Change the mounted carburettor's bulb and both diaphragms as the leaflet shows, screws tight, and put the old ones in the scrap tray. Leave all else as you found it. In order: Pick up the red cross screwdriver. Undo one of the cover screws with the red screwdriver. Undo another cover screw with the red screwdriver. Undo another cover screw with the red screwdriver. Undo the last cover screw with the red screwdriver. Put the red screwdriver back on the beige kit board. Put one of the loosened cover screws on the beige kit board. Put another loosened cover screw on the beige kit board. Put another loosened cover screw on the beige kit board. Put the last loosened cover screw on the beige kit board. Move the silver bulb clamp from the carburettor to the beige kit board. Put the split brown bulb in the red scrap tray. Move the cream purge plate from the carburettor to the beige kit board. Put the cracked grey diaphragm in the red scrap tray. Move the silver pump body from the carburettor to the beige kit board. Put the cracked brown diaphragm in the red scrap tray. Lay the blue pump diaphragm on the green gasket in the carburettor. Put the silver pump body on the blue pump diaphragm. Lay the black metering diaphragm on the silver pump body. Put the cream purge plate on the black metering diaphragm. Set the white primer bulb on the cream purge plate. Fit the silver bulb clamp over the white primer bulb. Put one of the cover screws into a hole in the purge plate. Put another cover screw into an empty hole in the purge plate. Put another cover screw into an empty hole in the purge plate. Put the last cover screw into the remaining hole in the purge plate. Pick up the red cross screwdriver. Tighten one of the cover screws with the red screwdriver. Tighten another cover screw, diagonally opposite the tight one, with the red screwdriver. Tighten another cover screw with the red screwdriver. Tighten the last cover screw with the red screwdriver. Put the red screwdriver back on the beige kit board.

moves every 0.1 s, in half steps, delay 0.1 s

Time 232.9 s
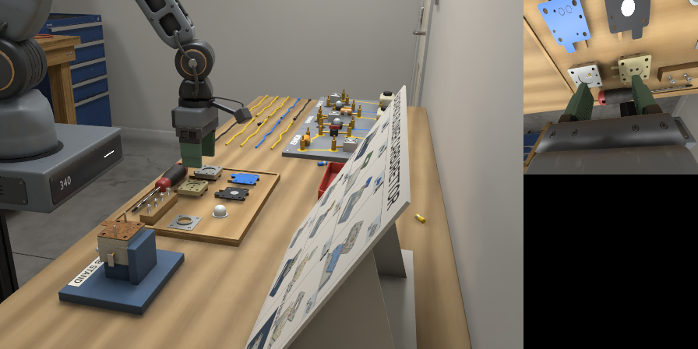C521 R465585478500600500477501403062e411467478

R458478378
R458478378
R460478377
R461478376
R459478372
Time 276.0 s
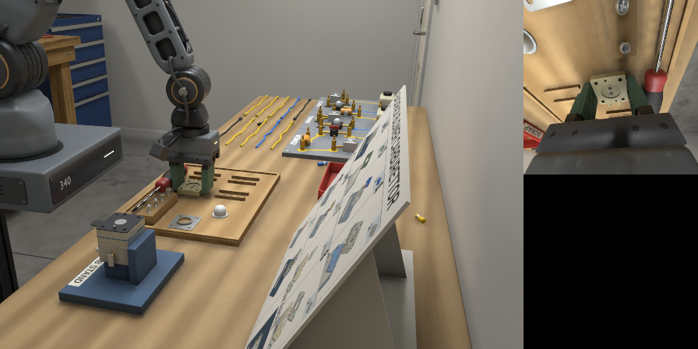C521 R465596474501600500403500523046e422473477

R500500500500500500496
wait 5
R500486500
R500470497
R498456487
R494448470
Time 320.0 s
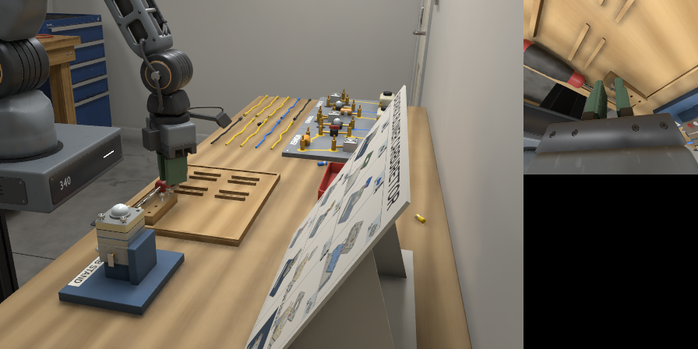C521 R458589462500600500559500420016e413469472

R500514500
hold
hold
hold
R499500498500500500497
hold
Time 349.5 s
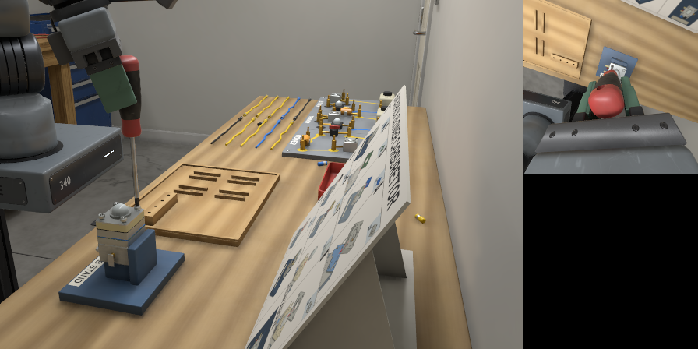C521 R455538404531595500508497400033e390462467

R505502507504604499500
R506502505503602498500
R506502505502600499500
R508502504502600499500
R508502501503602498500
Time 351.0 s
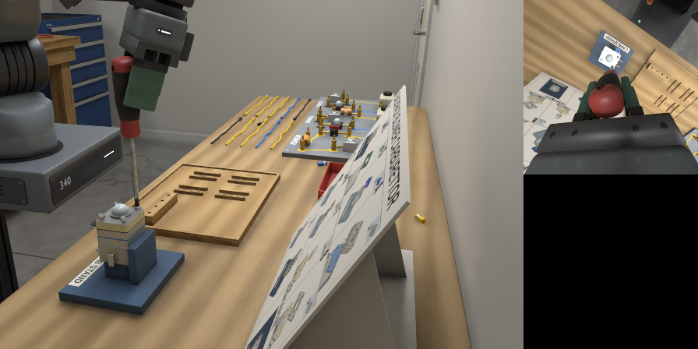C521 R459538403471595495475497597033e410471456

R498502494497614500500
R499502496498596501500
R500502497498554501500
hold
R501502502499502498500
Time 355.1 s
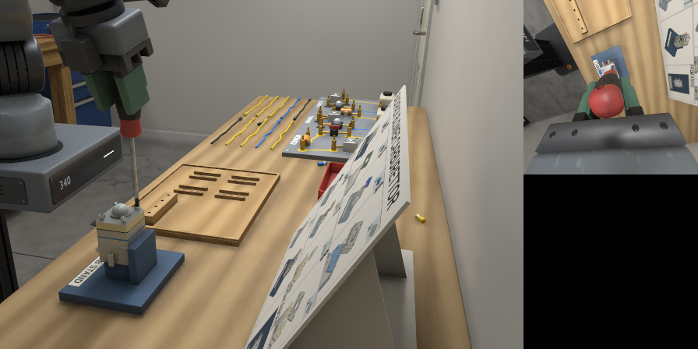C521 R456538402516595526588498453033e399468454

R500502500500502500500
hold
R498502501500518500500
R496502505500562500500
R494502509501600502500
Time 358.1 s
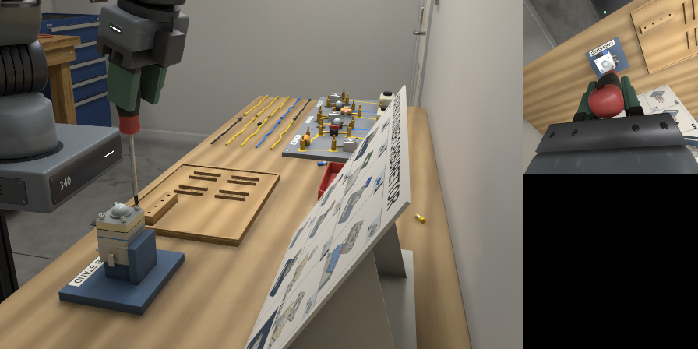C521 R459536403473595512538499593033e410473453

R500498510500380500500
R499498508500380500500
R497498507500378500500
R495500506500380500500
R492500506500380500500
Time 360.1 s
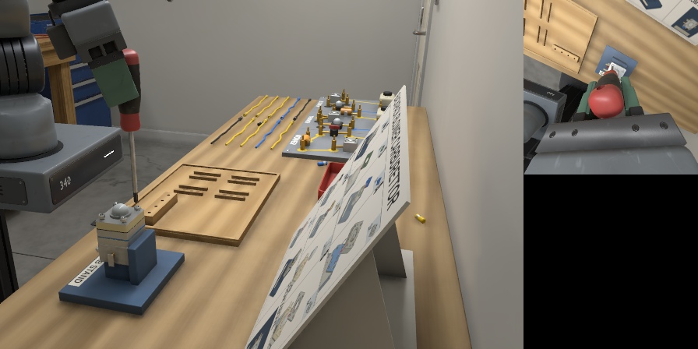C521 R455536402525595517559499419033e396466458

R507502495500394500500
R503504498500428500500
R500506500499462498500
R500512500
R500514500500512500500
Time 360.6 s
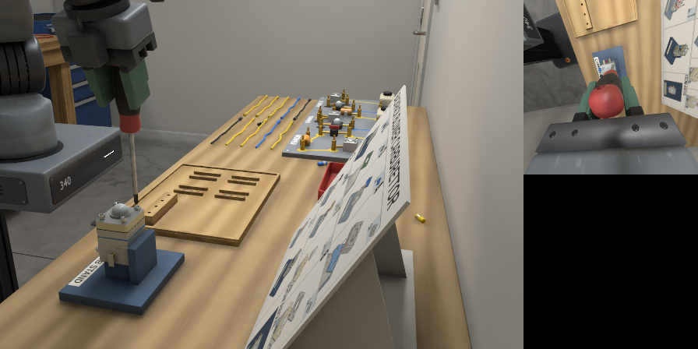C521 R456537401509595529597498475033e401470452

R498508501500540500500
R496502501500548500500
R498502501500528500500
hold
hold
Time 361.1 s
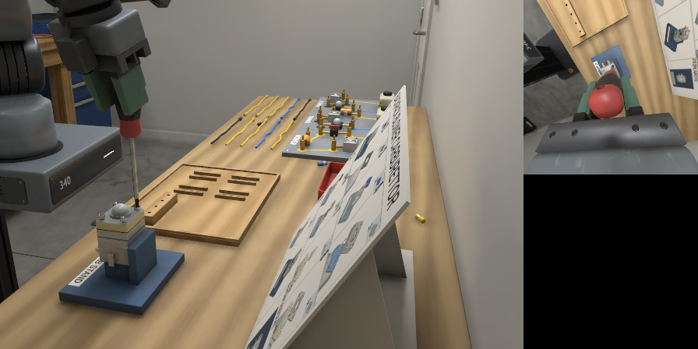C521 R456538402516595526588499452033e399468454

hold
R498502504500548500500
R494502509500596500500
R494502512500618500500
R497502510503618500500
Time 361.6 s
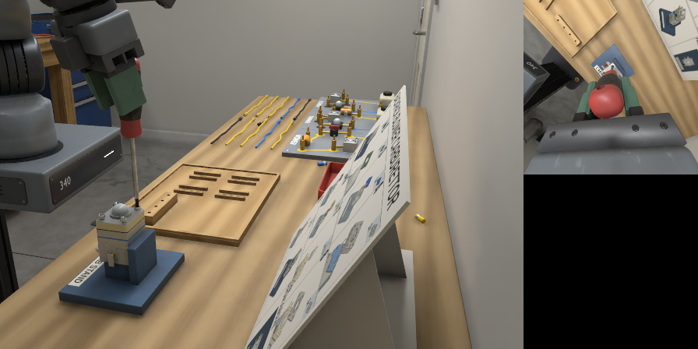C521 R455538403527595516558497419033e393464461

R501502509504616502500
R503502508504616502500
R503502508503612500500
R505502507504606499500
R506502505503602498500
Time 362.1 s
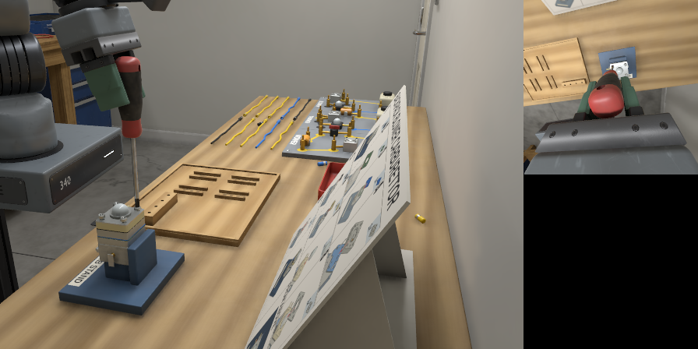C521 R455538405528595486460498408033e388462471

R508502504503600498500
R510502503503598498500
R508502501503602498500
R509502499502606496500
R509502499500612497500
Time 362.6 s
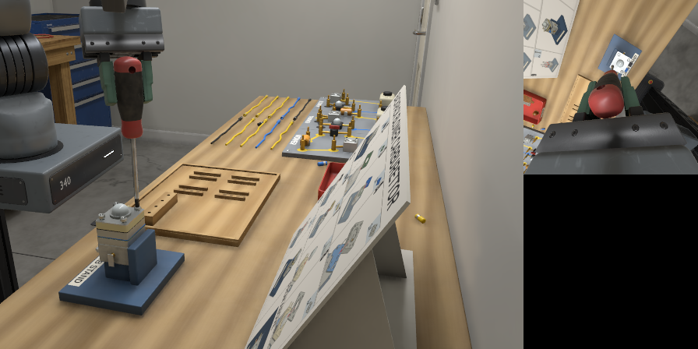C521 R457538405506595469403498477033e393462470

R509502496500616497500
R508502494500618497500
R507502493500618497500
R504502492499618498500
R503502490499620498500
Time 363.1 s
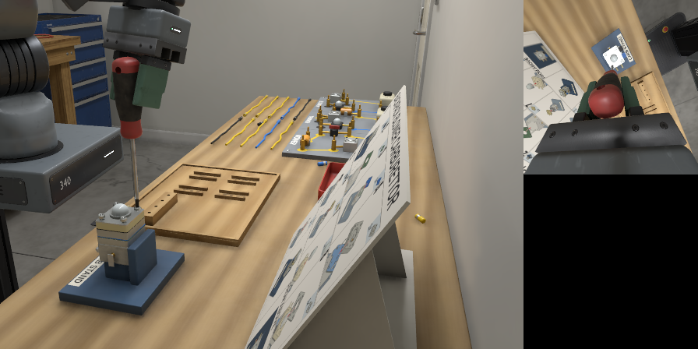C521 R459538404477595480431498573033e406468461

R500502490497620500500
R499502491497618500500
R498502494497616500500
R499500496497606500500
R500492497498566501500
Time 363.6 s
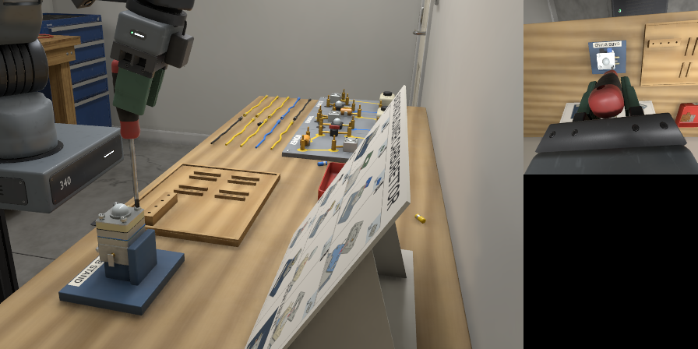C521 R459538403472595511531498595033e411473451

R500484500500512500500
R501486504499450498500
R501494509499404498500
R501498509500382500500
R499498508500378500500
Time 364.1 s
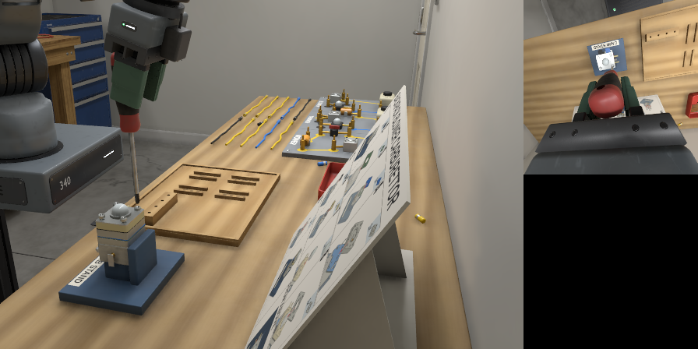C521 R459536404470595502504499600033e409471456

R497498507500378500500
R496498508500380500500
R495498506500378500500
R492498503500380500500
R491498501500378500500
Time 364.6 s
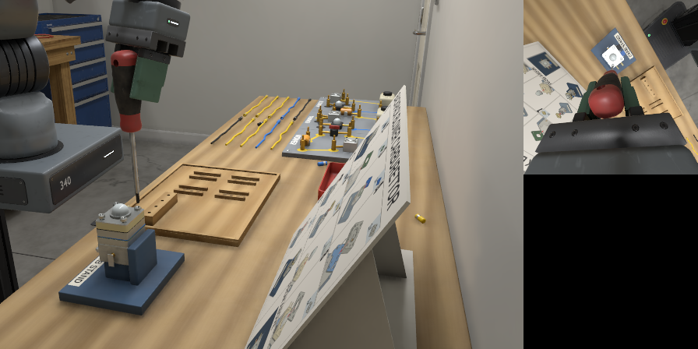C521 R458536405486595473412500547033e398464467

R491500501500382500500
R492500499500386500500
R493500497500392500500
R495498496498394501500
R495498496498398501500
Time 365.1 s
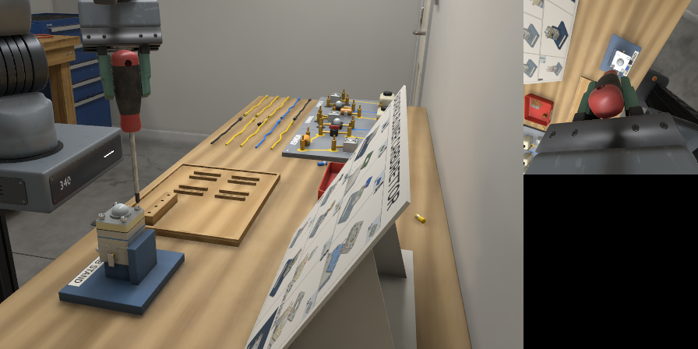C521 R456536405516595474414500448033e388461472

R495500496500398500500
R495500493500396500500
R499500491500394500500
R500500493498388501500
R501500492500380500500
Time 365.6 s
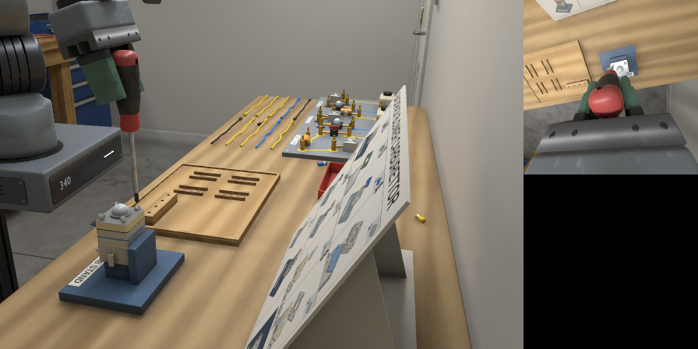C521 R455536403531595497491500400033e390462467

R503500493500376500500
R504500492499376498500
R505500494499380498500
R507500495499386498500
R505504497500416500500
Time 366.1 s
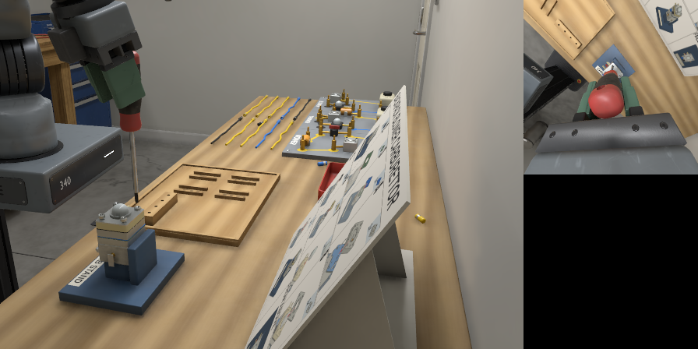C521 R456536402517595526584499446033e399468453

R502506499500452500500
R500510500
R498514501500502500500
R498510501500530500500
R497504502500548500500
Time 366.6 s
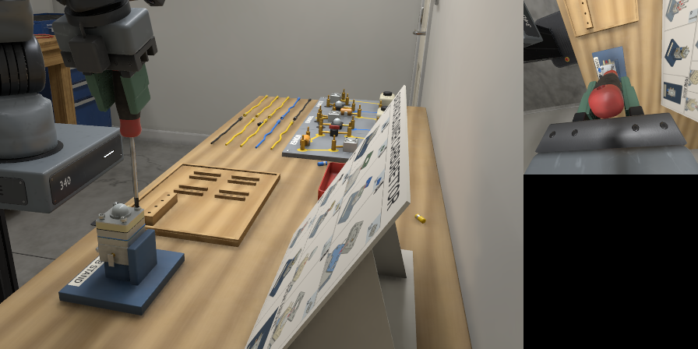C521 R456538401510595530596499471033e401469452

R498502501500538500500
hold
hold
hold
R498502504500548500500
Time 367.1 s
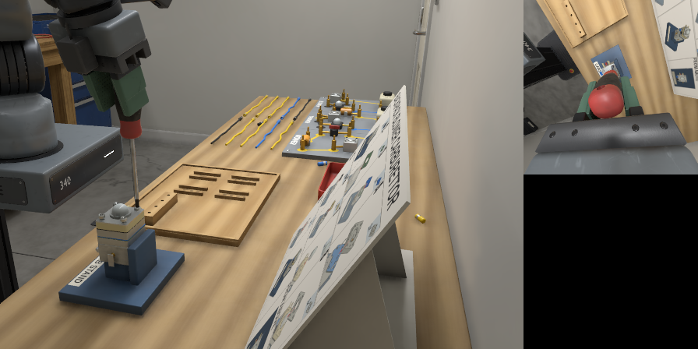C521 R456538402516595527588499452033e399468453

R494502509500594500500
R494502512500616500500
R497502510501618502500
R501502509504616502500
R503502508504616502500
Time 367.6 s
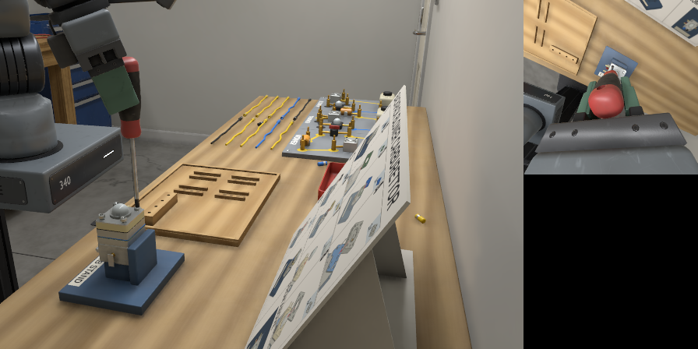C521 R455538403531595504519498402033e390463466

R503502508503608500500
R505502507504604499500
R506502505504600499500
R508502504504598499500
R508502504502600499500
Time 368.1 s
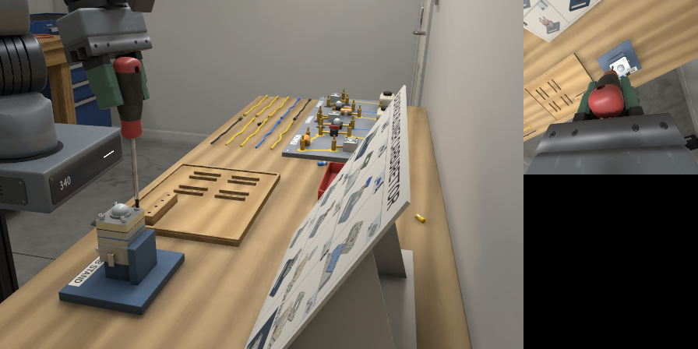C521 R456538405522595478431499428033e388462472

R508502501503602498500
R507502500502606496500
R509502499502612496500
R509502496500616497500
R508502494500618497500
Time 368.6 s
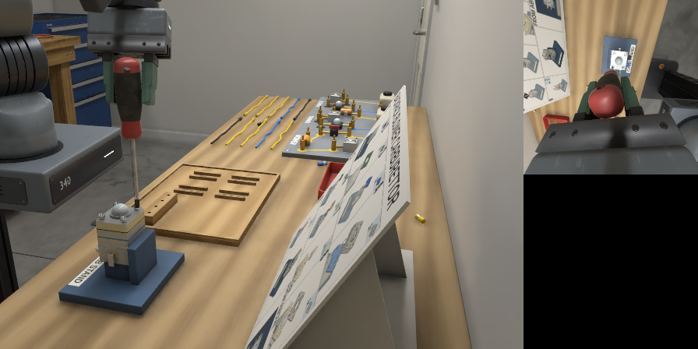C521 R458538405494595469401499515033e397464467

R507502493500618497500
R504502492499616498500
R504502492499618498500
R501502492497620500500
R499502491497618500500
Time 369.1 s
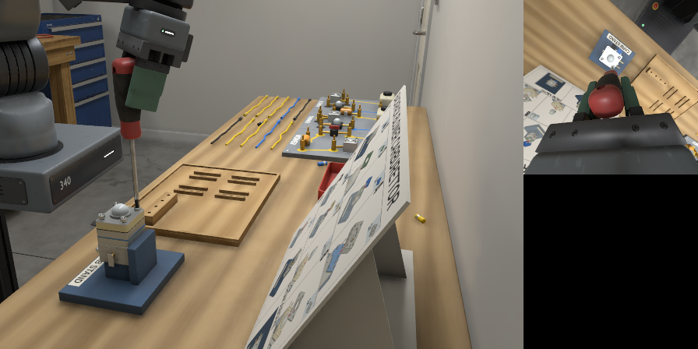C521 R459538404471595491466498594033e409470457

R500502493497618500500
R499502496498610501500
R500492497498570501500
R500484500499520498500
R501484504499456498500
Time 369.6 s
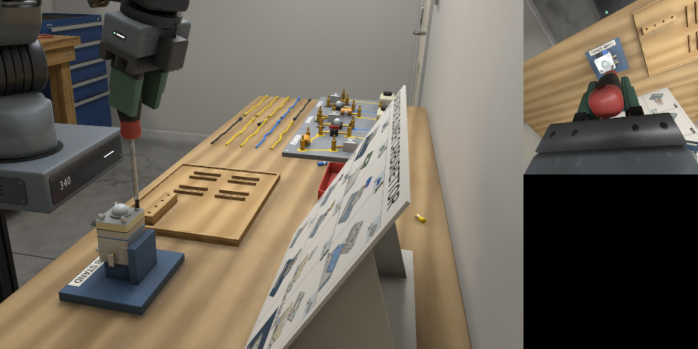C521 R459538402473595515548499588033e411474451

R500494507500406500500
R501498509500382500500
R499498508500378500500
R496498508500380500500
R496500508500380500500
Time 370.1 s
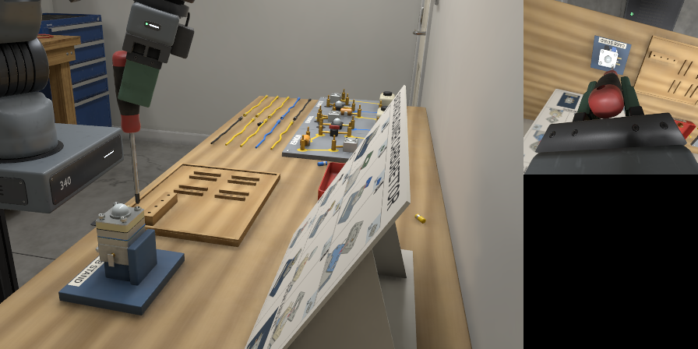C521 R459536404472595489462500593033e406468460

R495500506500378500500
R493498505500378500500
R492498503500380500500
R491498501500380500500
R492498499501386502500
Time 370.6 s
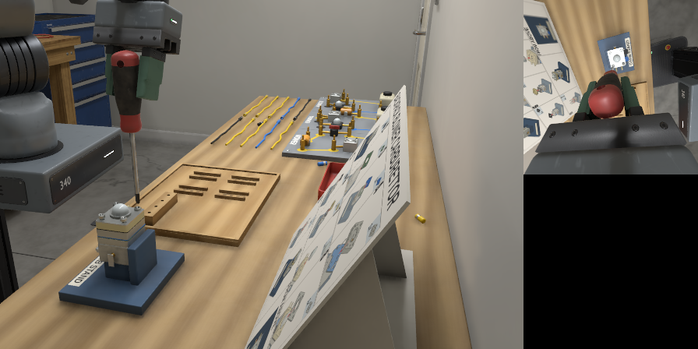C521 R457536406498595469400500508033e393462470

R493498497501390502500
R495500496500396500500
R494500495500398500500
R494500495500396500500
R497500492500394500500
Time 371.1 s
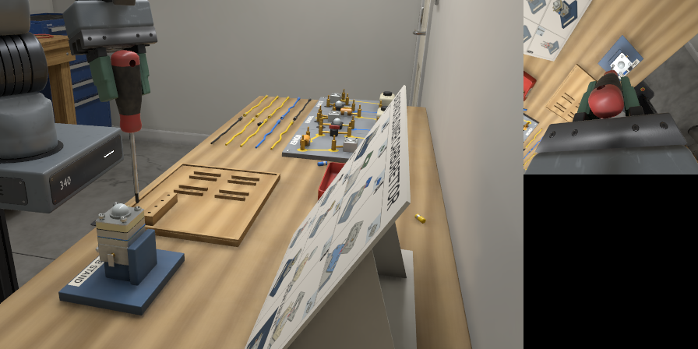C521 R455536405524595481437500423033e387461471

R498500494500394500500
R500500493497388500500
R501500492497382500500
R501500492500378500500
R504500492500378500500
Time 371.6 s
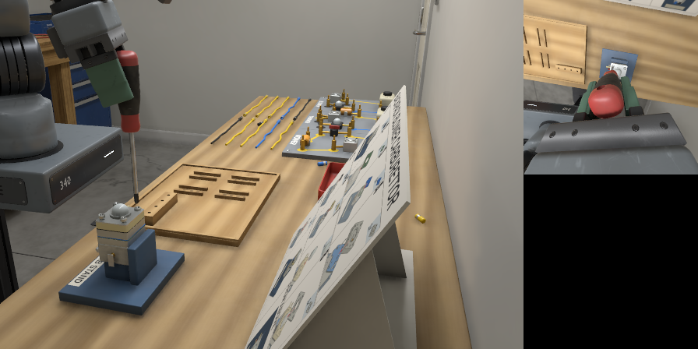C521 R455536403530595509532499405033e393464461

R505500494500378500500
R507500495499382498500
R506502498500414500500
R503506500500450500500
R500510500500480500500
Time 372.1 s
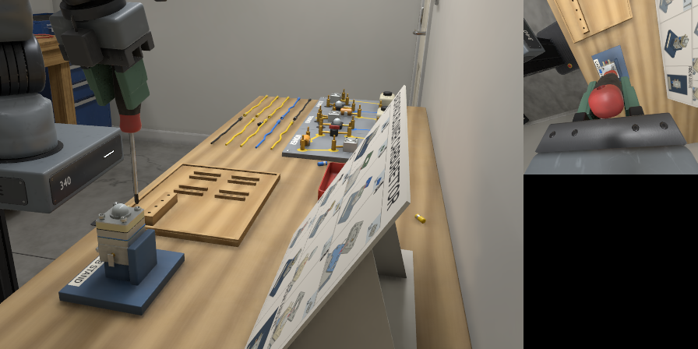C521 R457536401510595529595500470033e401470452

R498514501499500498500
R498510501500528500500
R497504500500548500500
R497502500500538500500
R500502500500516500500
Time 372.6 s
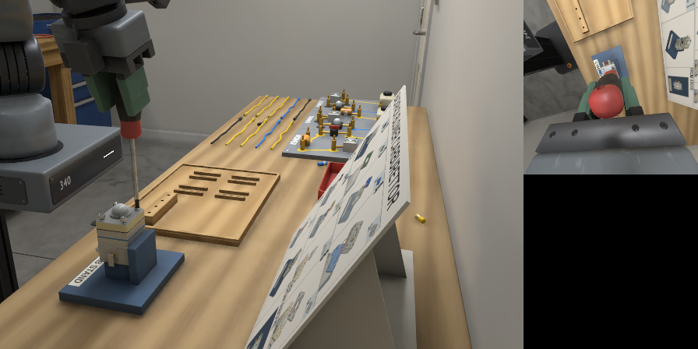C521 R456538402515595527589499454033e399468453

hold
hold
R496502505500546500500
R494502509500594500500
R494502512500616500500
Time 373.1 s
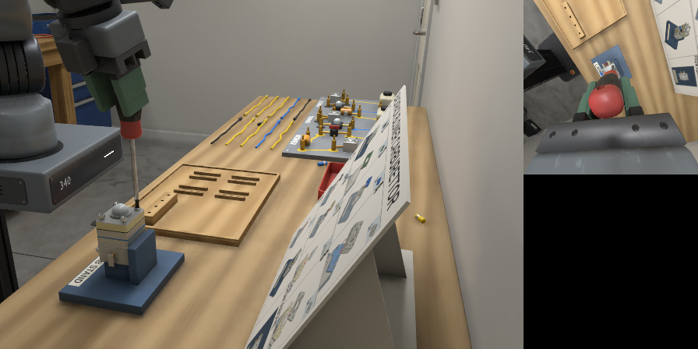C521 R456538402522595523575499434033e396466457

R497502510501618502500
R500502507504618502500
R503502508504616502500
R503502508503610500500
R505502507503602500500
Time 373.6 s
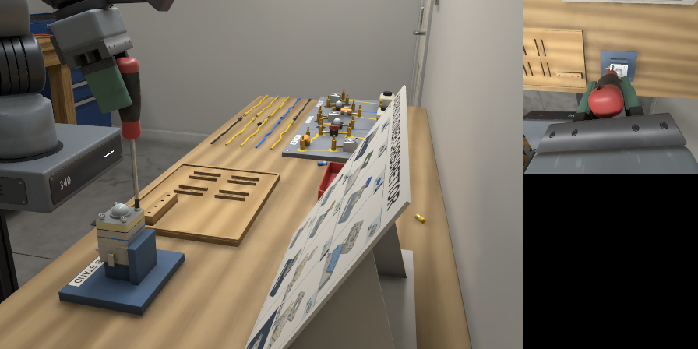C521 R455538404530595492479498402033e388462470

R506502505504598499500
R508502504504598499500
R508502504502600499500
R508502501502602499500
R507502500503606498500
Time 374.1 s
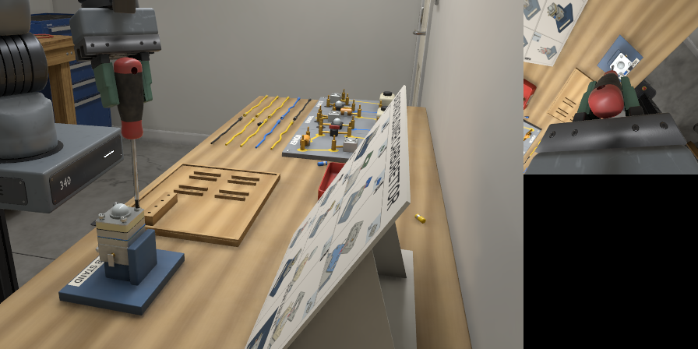C521 R457538405512595471410498457033e391462471

R508502497502610496500
R508502497500616497500
R508502494500618497500
R507502493499618498500
R504502492499618498500
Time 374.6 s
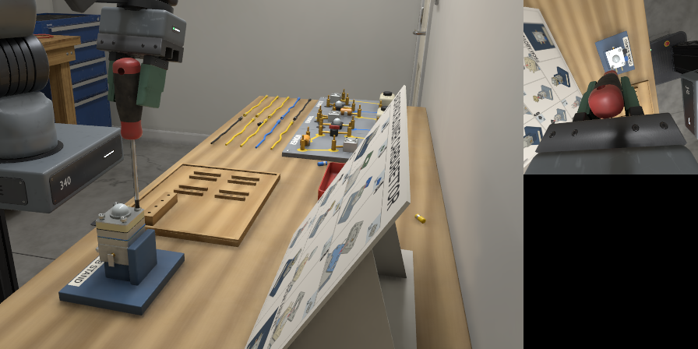C521 R458538405482595475416499554033e403466463

R504502492499620498500
R501502492497618500500
R500502490497618500500
R500502493497618500500
R498500494497612500500
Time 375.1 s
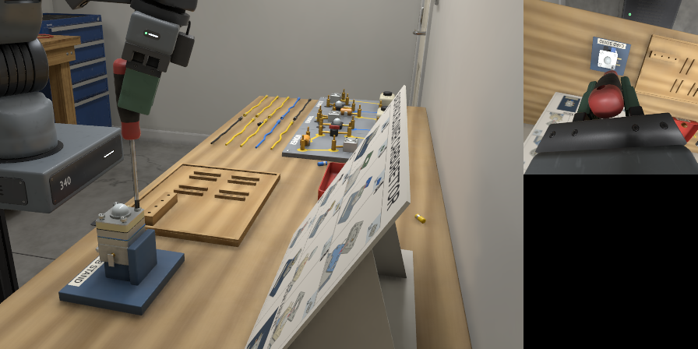C521 R459538403469595504508498600033e411473453

R499492498497570500500
R500484500499518498500
R501484504499456498500
R502492506500406500500
R501498509498382501500
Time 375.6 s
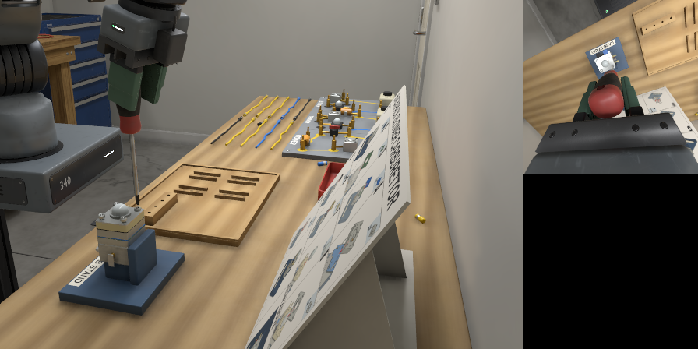C521 R459536403471595509527499596033e410472454

R500500510500380500500
R496500508500380500500
R495498506500378500500
R495498506500380500500
R493498505501380502500
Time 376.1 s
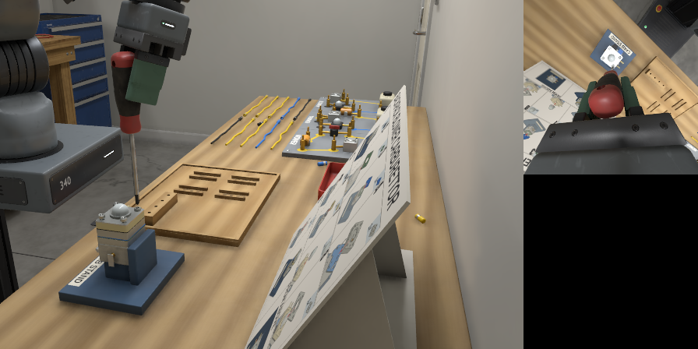C521 R458536405480595477426500568033e401465465

R492500503501378502500
R491500501500380500500
R492498499500384500500
R493498497500392500500
R495500496500394500500
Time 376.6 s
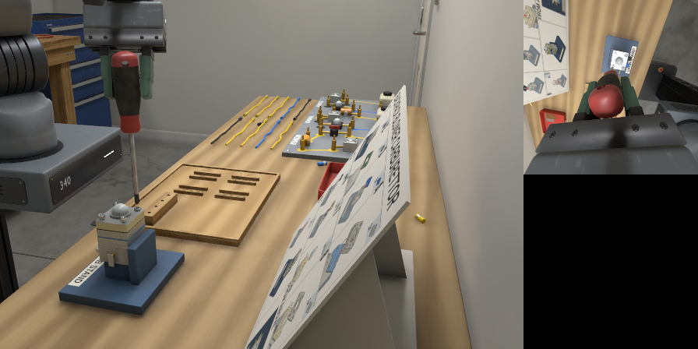C521 R456536405510595471406500467033e389462472

R494500495500398500500
R494498495500398500500
R498498494500396500500
R500500493498394501500
R500502493498386501500
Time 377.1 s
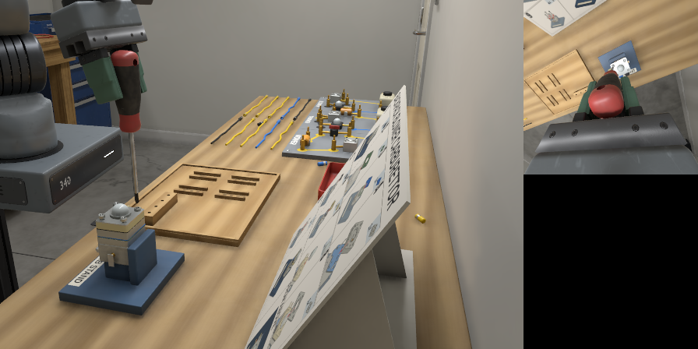C521 R455536404530595491470500405033e389462469

R500500493500380500500
R501500492499378498500
R504500492499380498500
R507500495500378500500
R507500495500384500500
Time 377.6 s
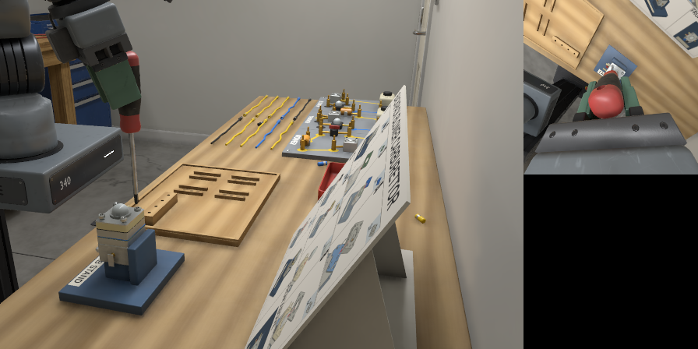C521 R456536402523595521570499428033e397467456

R505502497500414500500
R502506499500448500500
R500510500
R500514500499500498500
R498510501499528498500
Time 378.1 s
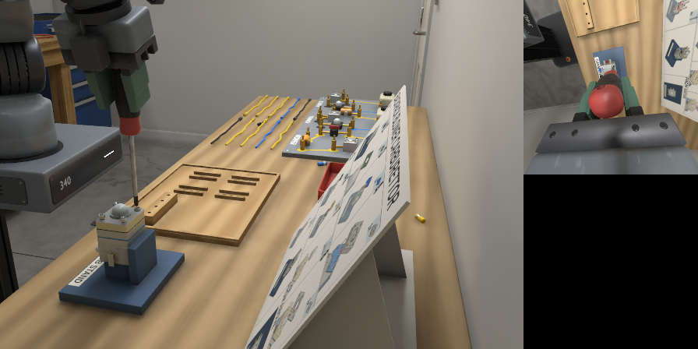C521 R457538401508595530597500475033e402470451

R496504501500550500500
R497502500500540500500
hold
hold
R498502504498548501500
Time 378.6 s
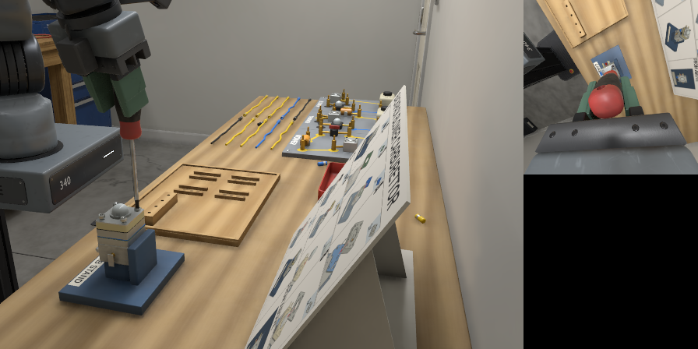C521 R456538402516595527588499452033e399468453

R494502509498598501500
R494502512500622500500
R497502510503622500500
R501502509504620502500
R503502508504614502500
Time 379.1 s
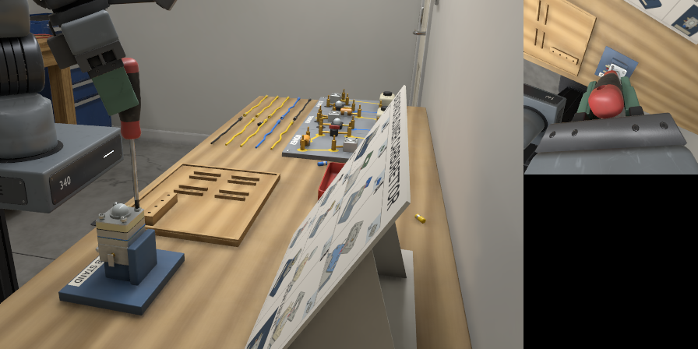C521 R455538403532595504517498401033e390463466

R503502508503608500500
R505502507504602499500
R506502505504598499500
R508502504504598499500
R508502504503600498500
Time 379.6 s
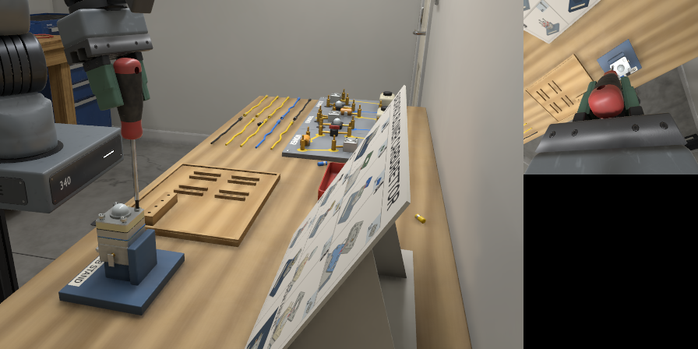C521 R456538405521595477430498429033e388462472

R508502501503604498500
R508502501502610496500
R507502500500614497500
R506502498500620497500
R503502498500588497500
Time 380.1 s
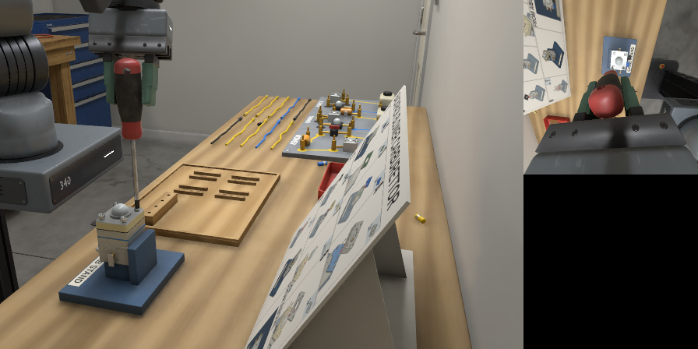C521 R458538406494595469401499517033e397464467

R502502499500542497500
hold
hold
R500502500502494499500
R500500500502486499500
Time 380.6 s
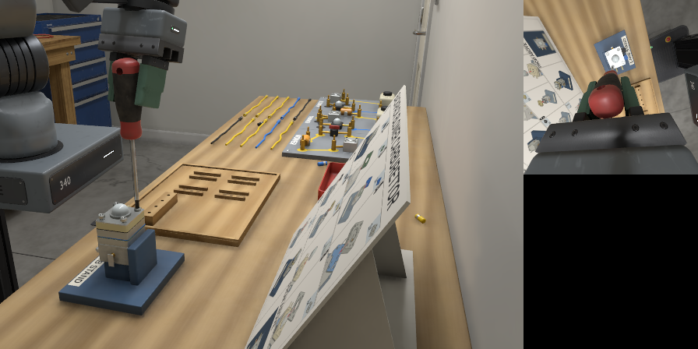C521 R458538405486595472410500543033e399464466

R500492500502488499500
R500482500500486500500
R496472501502450499500
R491470501500408500500
R488476496500390500500
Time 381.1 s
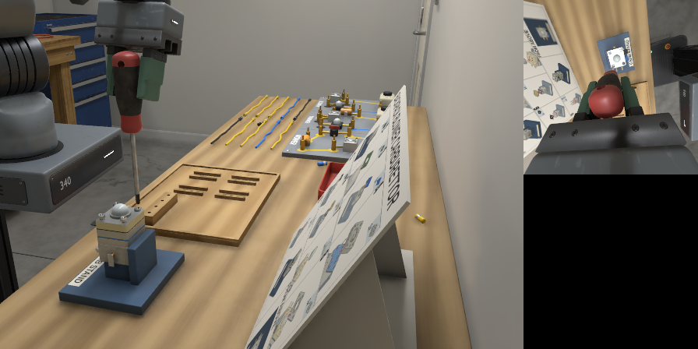C521 R457535405496595470401500514033e393462470

R485488493500390500500
R481496487500396500500
R477496482498400501500
R476496480498402501500
R475498478500402500500
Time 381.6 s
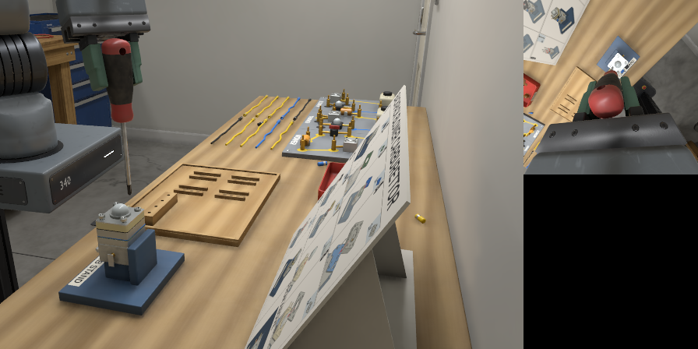C521 R453532402522595478431500428033e386461473

R474500477500400500500
R476500476498396501500
R477502477498390501500
R482504478500382500500
R490504482500380500500
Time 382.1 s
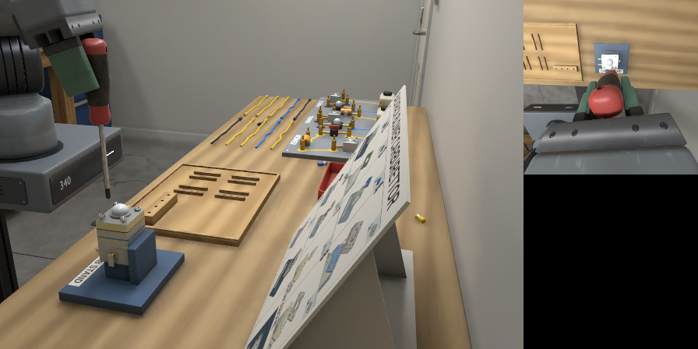C521 R446532396531595505518500402033e389463462

R498510490499394498500
R501516494499418498500
R502514499500448500500
R502506499500478500500
R500502500500494500500
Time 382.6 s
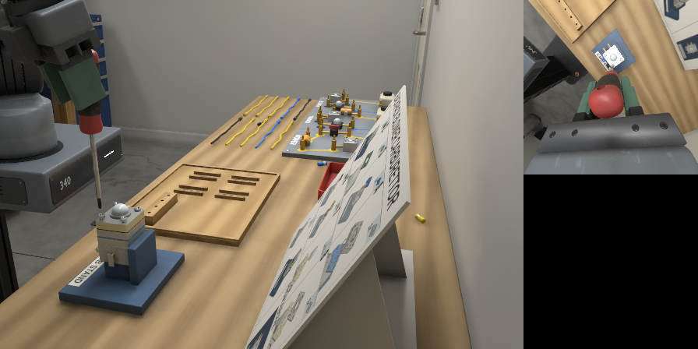C521 R446535394520595524579499439033e395467453

hold
R500500500
hold
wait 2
R498500501
hold
